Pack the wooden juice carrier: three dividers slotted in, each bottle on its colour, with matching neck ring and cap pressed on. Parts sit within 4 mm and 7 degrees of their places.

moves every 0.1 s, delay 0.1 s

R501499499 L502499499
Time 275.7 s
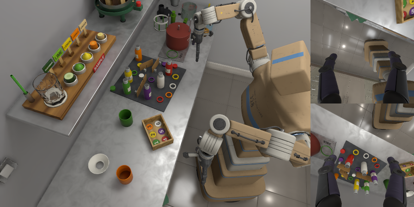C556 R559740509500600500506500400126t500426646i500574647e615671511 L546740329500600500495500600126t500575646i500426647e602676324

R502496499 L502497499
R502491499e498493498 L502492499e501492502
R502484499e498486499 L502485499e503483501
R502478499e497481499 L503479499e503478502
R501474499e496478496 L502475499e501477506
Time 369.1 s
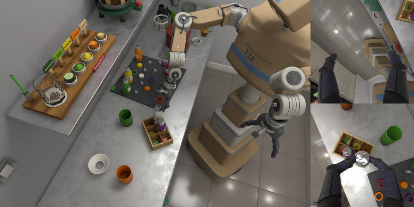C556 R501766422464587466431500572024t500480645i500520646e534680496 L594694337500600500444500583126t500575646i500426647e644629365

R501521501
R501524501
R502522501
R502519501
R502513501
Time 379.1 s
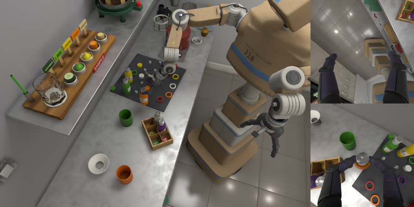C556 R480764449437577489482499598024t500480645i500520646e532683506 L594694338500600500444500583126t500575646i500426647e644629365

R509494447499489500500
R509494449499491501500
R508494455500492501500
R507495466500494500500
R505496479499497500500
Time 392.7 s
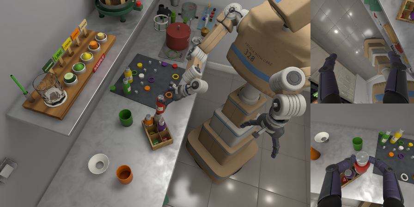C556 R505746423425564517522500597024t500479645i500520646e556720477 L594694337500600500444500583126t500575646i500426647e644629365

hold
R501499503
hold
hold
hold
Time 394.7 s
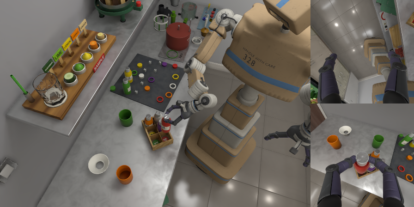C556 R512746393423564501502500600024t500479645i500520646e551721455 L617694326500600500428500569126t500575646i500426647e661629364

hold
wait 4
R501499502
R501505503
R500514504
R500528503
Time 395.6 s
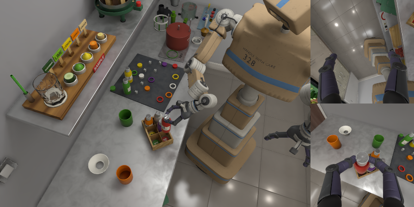C556 R512748393423564501502500600024t500479645i500520646e551721456 L617694326500600500428500569126t500575646i500426647e661629364

R501540502
R500541502
R500537502
R501532502
R502530501
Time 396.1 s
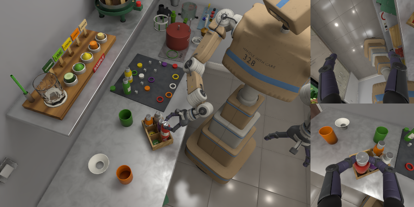C556 R512767394423564502502500600024t500479645i500520646e550722457 L617694326500600500428500569126t500575646i500426647e661629364

R502526501
R501522501
R501516502
R501511502
hold
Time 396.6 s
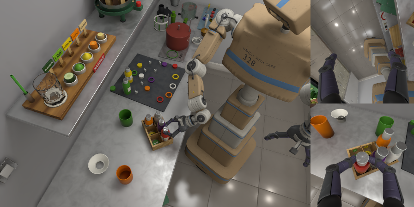C556 R512782394423564502502500600024t500479645i500520646e553722455 L617694326500600500428500569126t500575646i500426647e661629364

hold
hold
hold
R500500501t500512496i500482494
Rt500499500i500499500
R501500502t500498500i500502500
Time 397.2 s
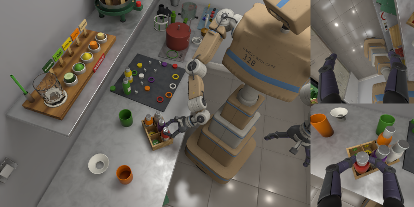C556 R512783394423564501502500600024t500479645i500520646e553721455 L617694326500600500428500569126t500575646i500426647e660629364

Rt500497500i500503500
Rt500498500
hold
R501494502t500497500i500504500
R501486502t500496500i500504500
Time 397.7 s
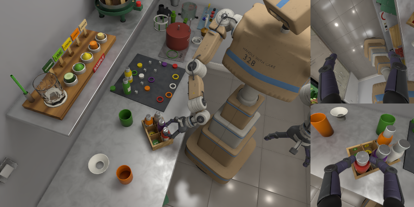C556 R512783394423564501502500600031t500476645i500524646e553722455 L617694326500600500428500569126t500575646i500426647e660629364

R499480504
R497477507i500502500
R490480517500500499500
R481486530500500498500
R473492540500500497500
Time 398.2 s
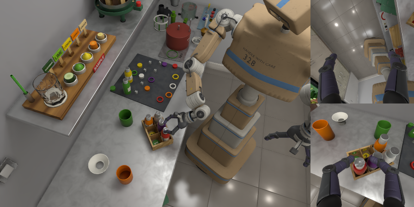C556 R510774397424565501501500600039t500472645i500527646e548723460 L617694326500600500428500569126t500575646i500426647e660629364

R469495546500500496500
R468497547500499496500e485511545
R468498548501499495500e488509545
R469498547501499495500e492506540
R469498546500499495500
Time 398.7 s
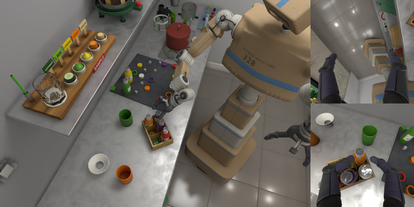C556 R492772423430572500500500600039t500472645i500528646e540731488 L617694327500600500428500569126t500575646i500426647e661629364

R469498546500499495500
R469498546500499494500e492495526
R469498546500499494500e489490524
R469498547500499494500e488487526
R469498547501499494500
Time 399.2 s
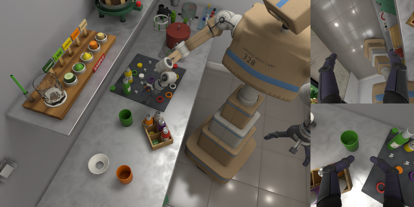C556 R474773448438579498497500600039t500472645i500528646e536729505 L617694327500600500428500569126t500575646i500426647e660629364

R469498546501499494500e484475528
R470498545500499495500e484470528
R469499546500499495500e485467527
R471501544500499496500e488471520
R472500543500499497500e490473515
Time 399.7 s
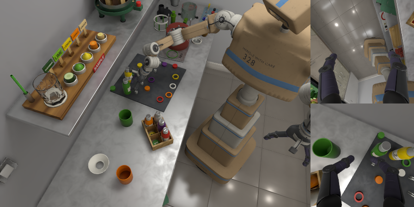C556 R457774473447585498495500600039t500472645i500528646e528713520 L617694327500600500428500569126t500575646i500426647e660629364

R477502536500500497500e492478508
R486503523e494486501
R493502513e497493499
hold
R502498501
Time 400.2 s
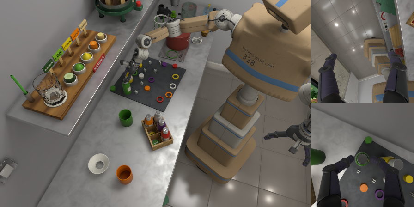C556 R447776487450587498495500600039t500472645i500528646e526706523 L617694327500600500428500569126t500575646i500426647e661629364

hold
hold
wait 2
R503498498
R504498498
R503497499
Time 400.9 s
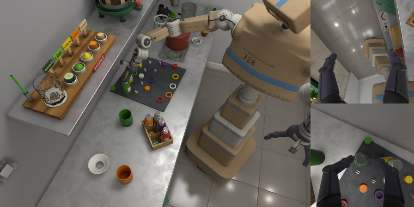C556 R448776487450587497495500600039t500472645i500528646e526707523 L617694327500600500428500569126t500575646i500426647e660629364

hold
R502498500
hold
R502502500
R502509501
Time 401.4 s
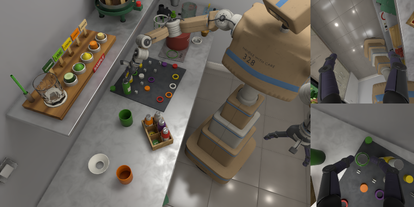C556 R448776486450587498495500600039t500472645i500528646e526707523 L617694327500600500428500569126t500575646i500426647e660629364

R502514501e499501495
R502513500e498499495
R502507500e499501496
R502502500
hold
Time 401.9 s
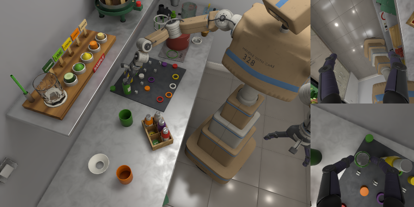C556 R448782486450587498495500600039t500472645i500528646e526707522 L617694327500600500428500569126t500575646i500426647e660629364

hold
Rt500504500i500496500
hold
Ri500496500
Rt500504500i500496500
Ri500496500
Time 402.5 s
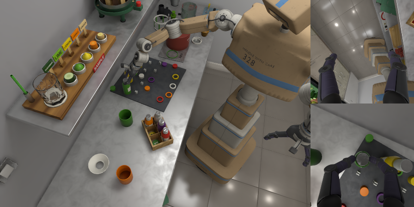C556 R448782486450587498495500600031t500476645i500524646e526707522 L617694327500600500428500569126t500575646i500426647e660629364

Rt500504500i500496500
Rt500499500i500499500
Rt500508498i500487496
Rt500517494i500473489
Rt500524489i500465482
R502495500i500466483
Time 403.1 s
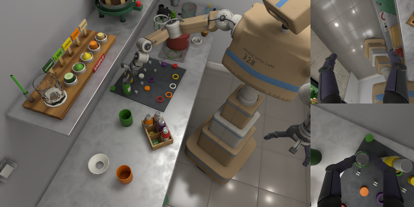C556 R448782487450587498495500600025t500480645i500521646e526707522 L617694327500600500428500569126t500575646i500426647e660629364

R502490500t500524489i500465482
R503483499t500523490
R504478497500499500500
R509476488
R515477475500498500500
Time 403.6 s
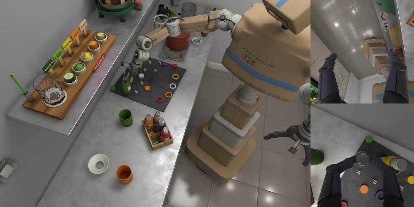C556 R448777486450587497494500600024t500480645i500521646e525705523 L617694327500600500428500569126t500575646i500426647e660629364

R521478464500496500500
R524477458500495500500
R525477455500494500500
R525477455500493500500
R526476454500492500500e494495470
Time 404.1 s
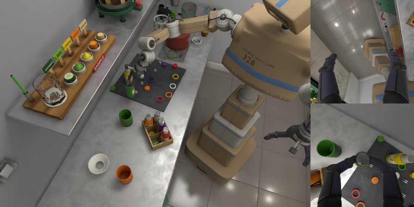C556 R459765464450586493485500599024t500480645i500521646e523704514 L617694327500600500428500569126t500575646i500426647e660629364

R526477455500492499500e492486469
R525477455500492499500e492482469
R525477455500492500500e493478468
R526476455500492500500e495475467
R526477456500492500500e497473468
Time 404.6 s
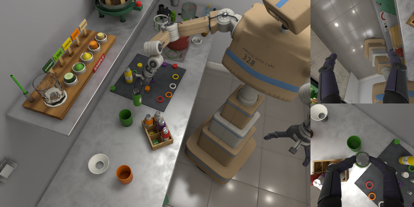C556 R472754439451586485470500596024t500480645i500521646e519694498 L617694327500600500428500569126t500575646i500426647e660629364

R525477456500491499500e500473466
R525478456500492499500e503474464
R526479455500492500500e506473462
R527478454500492500500e511471461
R526479456500493500500e514472460
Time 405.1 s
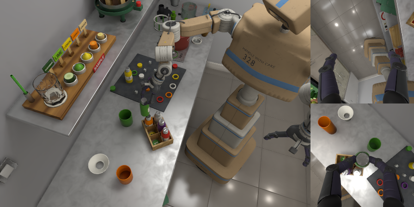C556 R484744417455586479457500590024t500480645i500521646e520682483 L617694327500600500428500569126t500575646i500426647e660629364

R526480454499493500500e518472460
R525485457499494500500e521477461
R523489461500495500500e524483462
R517499472500497500500e519496471
R510513485e510509484
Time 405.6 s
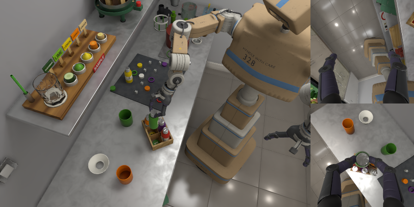C556 R497736391458587474447499584024t500480645i500521646e531669461 L617694326500600500428500569126t500575646i500426647e661629364

R504520496e504512492
R501519501e501513496
R501512502e500511499
R502505502e501505498
hold
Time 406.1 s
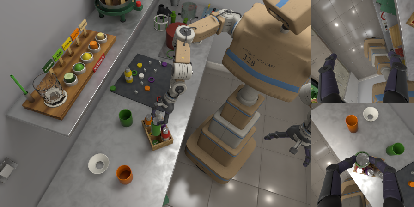C556 R498745388458587473446500584024t500480645i500521646e532674459 L617694327500600500428500569126t500575646i500426647e661629363

hold
hold
hold
R501498502
R500498503
hold
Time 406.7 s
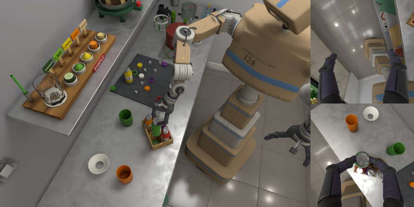C556 R498745388458587473446500584024t500480645i500521646e532674459 L617694327500600500428500569126t500575646i500426647e661629364

hold
hold
R501505502
R500514502
R500529502
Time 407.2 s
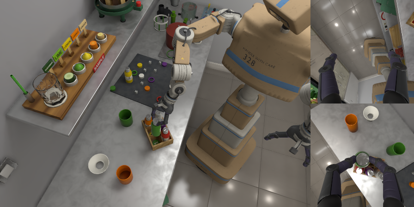C556 R498749389458587473446500584024t500480645i500521646e531676460 L617694327500600500428500569126t500575646i500426647e661629364

R501539502
R502541502
R502536501
R502533502
R501530502
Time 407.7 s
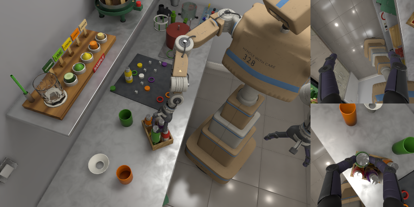C556 R498770388458587474446500584024t500480645i500521646e533688458 L617694327500600500428500569126t500575646i500426647e661629364

R501527502
R502522501
R502515502
R502510502
R501503502
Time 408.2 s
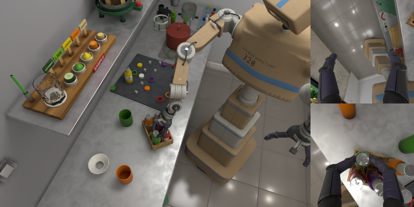C556 R498782389458587473446500584024t500480645i500521646e536695456 L617694326500600500428500569126t500575646i500426647e661629364

hold
R501499502
hold
R501500502t500518493i500473488
Rt500506498i500490497
Rt500499500i500501500
Rt500497500i500503500
hold
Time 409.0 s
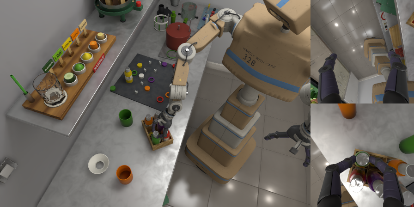C556 R498782388458587473446500584028t500478645i500523646e536696456 L617694327500600500428500569126t500575646i500426647e660629364

R501499502
R501497502t500496500i500504500
R502493502
R502488502t500496500
R501481501t500498501
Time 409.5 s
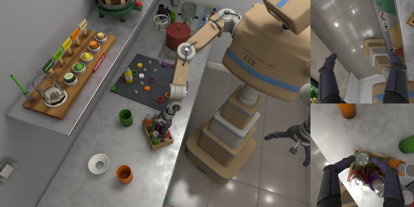C556 R498780389458587473446500584037t500473645i500527646e535695457 L617694327500600500428500569126t500575646i500426647e661629364

R501476501
R502480501i500501500
R501485502
Rt500499500
hold
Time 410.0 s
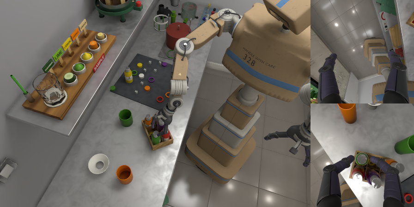C556 R498772389458587473446500584039t500472646i500528646e533690458 L617694327500600500428500569126t500575646i500426647e661629364

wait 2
R501497501
Re502502498 L502502502e495506501
Re501504498 L502507502e495511501
Re500506499 L502511502e495515501
Re499507499 L501514502e495517501
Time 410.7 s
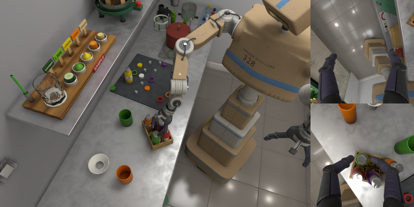C556 R498772389458587473446500584040t500471646i500528646e533691458 L617696327500600500428500569126t500575646i500426647e661632364

Re499508499 L501516502e495519500
Re500508499 L502516502e496519500
Re500507498 L502513502e496517500
R502499502e501506498 L502510502e496513501
L502505502e496509501
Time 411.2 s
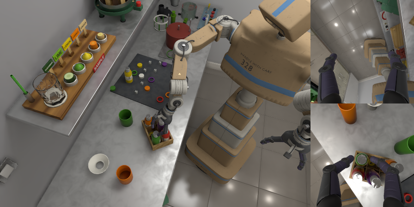C556 R498772388458587473446500584040t500471646i500528646e531694459 L617705327500600500428500569126t500575646i500426647e661640364

hold
hold
hold
hold
R499498507
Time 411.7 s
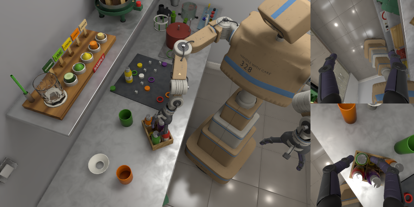C556 R498772389458587473446500584040t500471646i500528646e531694459 L617705327500600500428500569126t500575646i500426647e661640364

R496498514500501500500
R490497527500504500500
R486497540500507500500
R483497548500509500500
R481498550500510500500
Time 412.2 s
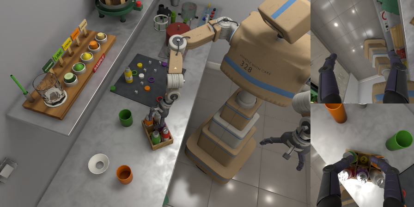C556 R493771402456586476452500588040t500471646i500528646e526693468 L617705327500600500428500569126t500575646i500426647e661640364

R481498550500511500500
R482498550500512500500
R482499549501513500500 L502500501
R482499549501514500500
R482499550500515500500
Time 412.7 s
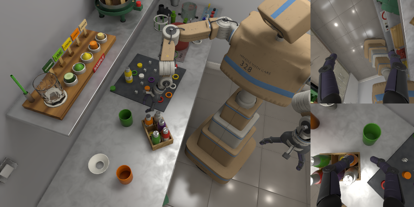C556 R481771432451587488476500597040t500471646i500528646e518693491 L617705327500600500428500569126t500575646i500426647e660641364

R481499550500515500500
R482499550501515500500
R482499550501515500500
R482499548500515500500
R481500550500515500500
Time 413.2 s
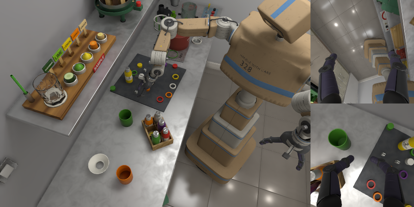C556 R471772457450587500501500600040t500471646i500528646e518693504 L617705327500600500428500569126t500575646i500426647e660641364

R482500550500515501500
R483500549501514501500
R482500549501513500500
R482500549500512500500
R482500549500512501500
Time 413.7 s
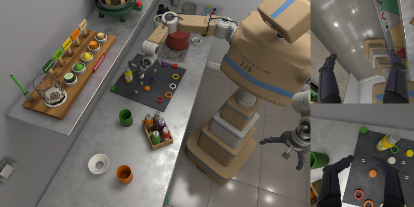C556 R460773485452587514527500596040t500471646i500528646e519694517 L617705327500600500428500569126t500575646i500426647e660641364

R482500548500511501500
R483501545500509500500
R485502542501507500500
R489503531501505501500
R494503519500503501500
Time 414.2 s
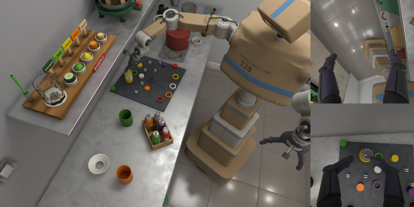C556 R450775510455587522544500590040t500471646i500528646e522695526 L617705327500600500428500569126t500575646i500426647e660641364

R498501509
hold
hold
hold
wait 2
R503498498
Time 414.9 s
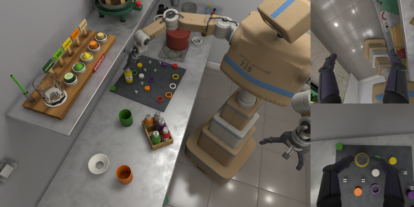C556 R449776513455586523545500589040t500471646i500528646e522695526 L617705327500600500428500569126t500575646i500426647e660641364

Re498497496
hold
hold
hold
R502505500
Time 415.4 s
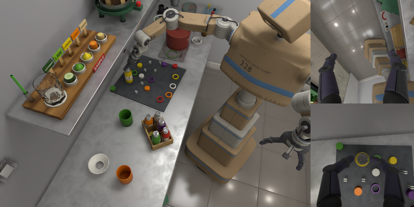C556 R449776512455586523545500589040t500471646i500528646e522695526 L617706327500600500428500569126t500575646i500426647e660641364

R502513501
R503514501
R502511500
R502505500
hold
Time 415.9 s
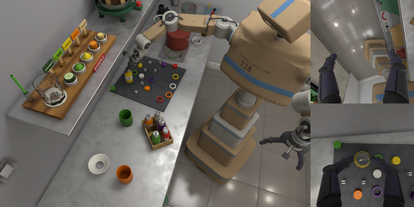C556 R449783512455586523545500589040t500471646i500528646e521697524 L617706327500600500428500569126t500575646i500426647e660641364

hold
Rt500505500i500496500
hold
Rt500505500i500496500
Rt500505500i500496500
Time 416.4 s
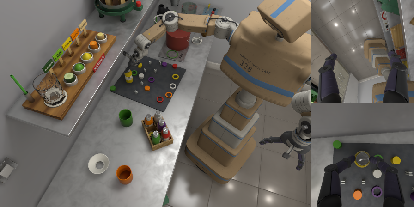C556 R449782512455586523545500589032t500476646i500524646e521697524 L617705327500600500428500569126t500575646i500426647e660641364

Rt500505500i500496500
Rt500505500i500496500
Rt500505498i500494498
Rt500514495i500480493
Rt500522490i500468485
Rt500524489i500465483
Rt500525489i500465483
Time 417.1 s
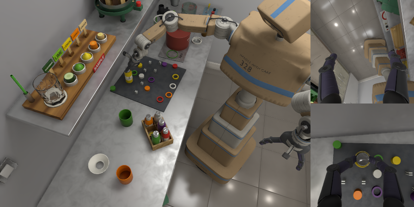C556 R449783512455586523545500589024t500480646i500521646e521697524 L617705327500600500428500569126t500575646i500426647e660641364

R502493500t500519492i500472488
R502486500t500512496i500482494
R504480498500499500500t500511496i500483494
R508477493500497500500
R519478484500492500500t500514495i500479493
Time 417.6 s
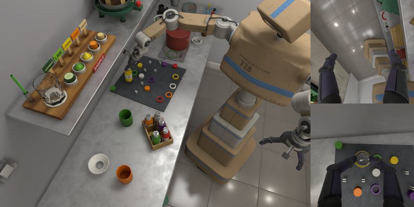C556 R450776511455587521543500590025t500480646i500522646e522694527 L617705327500600500428500569126t500575646i500426647e661641364

R528481474500486500500t500517493i500476490
R534482466500483500500t500519492i500472488
R535482463500482500500t500521491i500469486
R534481461500481499500t500523490i500466484
R532481459500480499500t500524489i500465482
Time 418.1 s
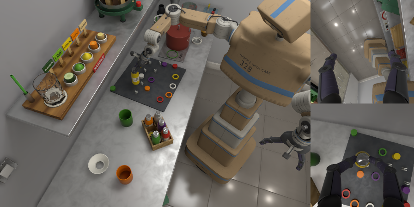C556 R465768496450586509517500598024t500480646i500521646e525692534 L617705327500600500428500569126t500575646i500426647e660641364

R531481458500480499500
R528482459500480499500
R526482457500480499500e495491485
R524482457500481500500
R523481455500480500500
